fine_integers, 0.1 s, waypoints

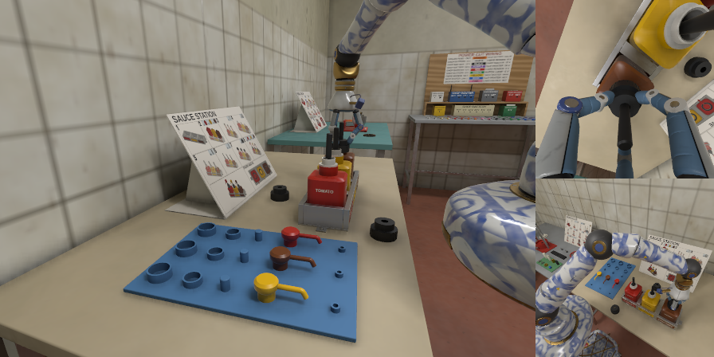R 448 -410 166, 1 1 -100, 99 10 1, 34, tips 0 -24 145, 21 13 146, -23 13 146. Base. Camera 346 524 314, 34 -90 -29, -94 -35 -2
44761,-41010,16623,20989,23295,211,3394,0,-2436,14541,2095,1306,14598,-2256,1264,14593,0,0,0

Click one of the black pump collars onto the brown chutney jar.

44722,-40967,16254,21077,23255,190,2013,0,165,13197,-1176,-683,12311,995,-596,12562,-14,-1,0
